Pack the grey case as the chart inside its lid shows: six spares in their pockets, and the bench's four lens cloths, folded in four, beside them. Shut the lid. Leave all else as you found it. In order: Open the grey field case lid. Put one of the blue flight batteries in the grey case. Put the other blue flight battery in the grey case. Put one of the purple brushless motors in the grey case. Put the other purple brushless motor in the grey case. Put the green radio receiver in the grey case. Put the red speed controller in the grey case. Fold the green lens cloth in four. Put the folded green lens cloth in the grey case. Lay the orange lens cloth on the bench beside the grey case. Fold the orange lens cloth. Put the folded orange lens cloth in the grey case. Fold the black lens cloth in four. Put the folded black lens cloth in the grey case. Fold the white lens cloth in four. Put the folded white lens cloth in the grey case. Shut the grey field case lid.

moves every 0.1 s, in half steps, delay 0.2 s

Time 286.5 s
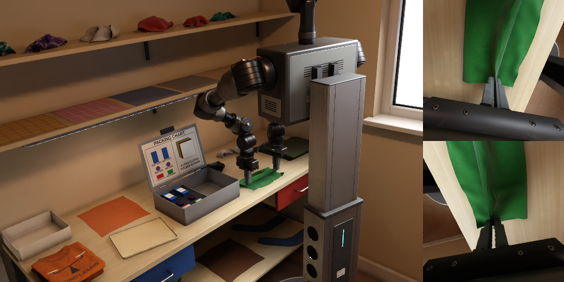C521 R570733732500600500435500576008e612622753 L530733700500600500565500424002e485624681

L503508497
R500500500
hold
hold
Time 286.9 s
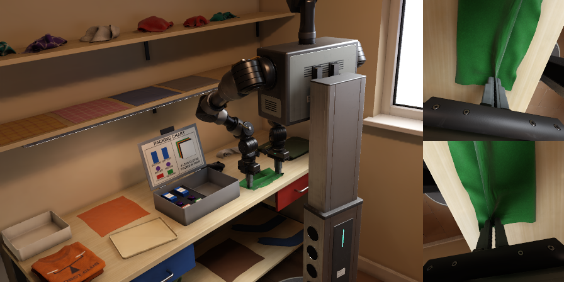C521 R571736730500600500435500576008e613625752 L531737698500600500565500424002e487627680

R500506500 L500506500
R500512500500500500505 L500512500500500500510
R503510499 L502510496500500500506
R503504497 L504504495500500500512
R504500495 L505500493
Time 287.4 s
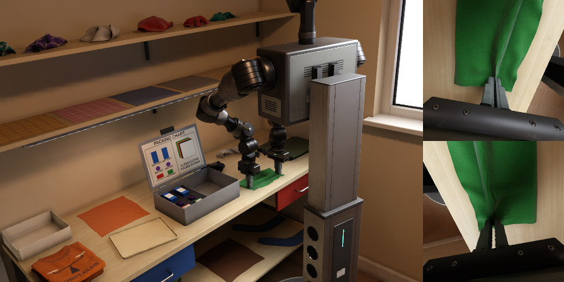C521 R571738730500600500435500576008e612626751 L531738698500600500565500424002e487628680

R505500493500500500507 L505500493500500500512
R505500493 L505500493
R504500495500500500506 L505500493500500500507
R504500495 L505500493
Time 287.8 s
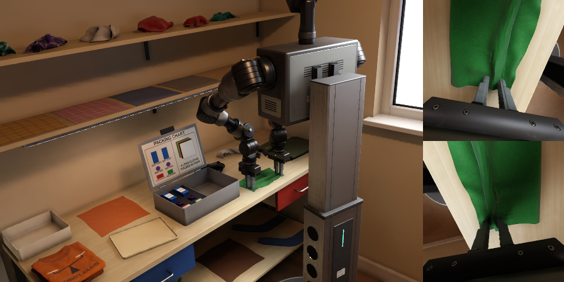C521 R572738729500600500435500576020e613627751 L532738697500600500565500424020e488628679

R504500495500500500506 L505500493500500500507
R504500495 L507500494
R502500494 L507500494
R502500496
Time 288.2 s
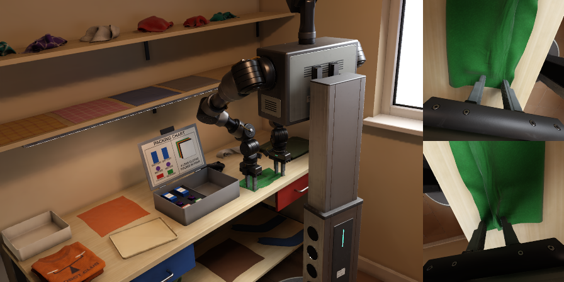C521 R573738728500600500435500576032e614627751 L533738696500600500565500424034e488629679

R501498498 L501498498
R500488500 L498488499
R499474502 L498476499
R499456502 L500458500
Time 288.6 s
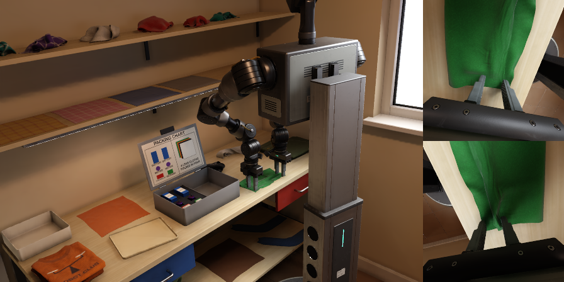C521 R574738728500600500435500576032e614627751 L534738695500600500565500424034e488629679

R500446500e498464521 L502446501
R500462500 L500460500
hold
hold
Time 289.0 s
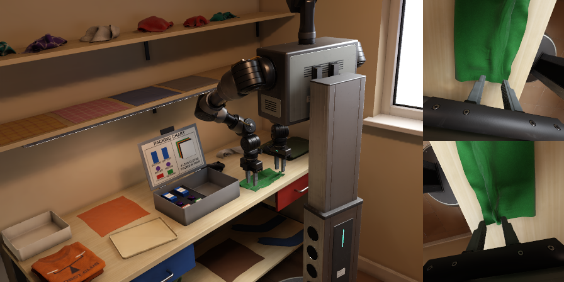C521 R573730728499600500435499576032e615622754 L534730695500600500565500424034e485625680

hold
R496522498493500495503 L498472499500502500512
R494540499488500488500 L496444498e485460515
R496542498486500487500 L491432496
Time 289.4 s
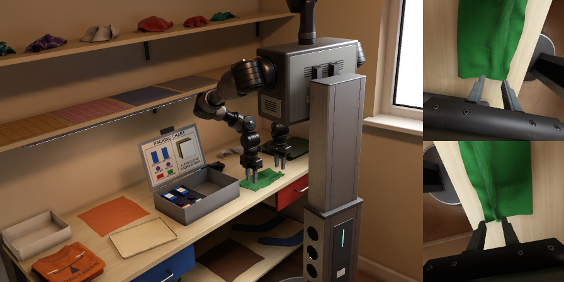C521 R573729728500600500435500576032e614620755 L533728695500600500565500424034e484624681

R500532496486500487500 L486438492
R510518487489500491500 L484448491500502500500
R518506479492500494500 L485456489
R521500476 L483468488
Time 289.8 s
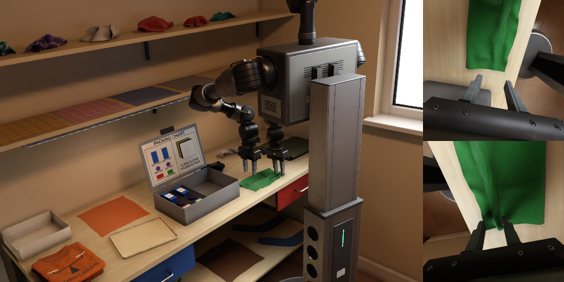C521 R573737727509599489436514575035e609625751 L531715694500600500565500424046e480615683

R519500476 L482478486
R518498479 L475486483
R513494486500498500507 L471488481
R502482494505486504500 L466488477
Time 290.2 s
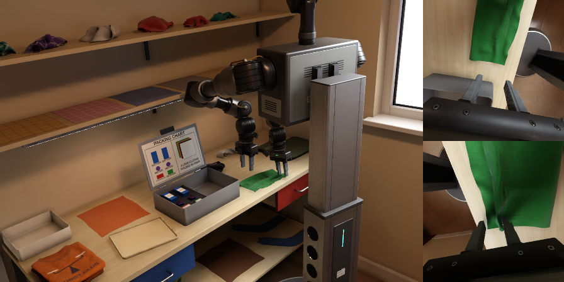C521 R577737722510599487436517575035e611627750 L528708691500600501564500423046e475610682

R495470507509472508500 L463488474e467482480
R493466512511466511500 L459490469
R490470513510464513500 L458492467
R490480513510464513500 L452494464
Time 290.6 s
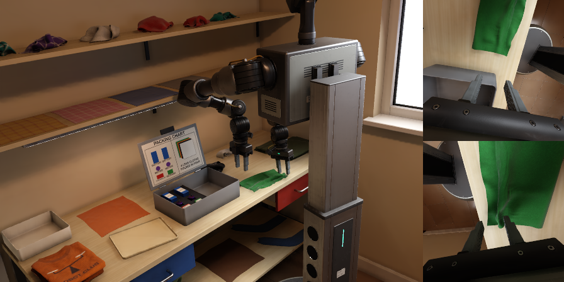C521 R577732722508599492426511566042e612624752 L520706686500600501564500423046e468608678

R489486515509464510500 L448494463
R487494514506462507500e502492505 L444494459
R487498516503460503500e501498503 L443496456
R488500519500460500500 L439496454
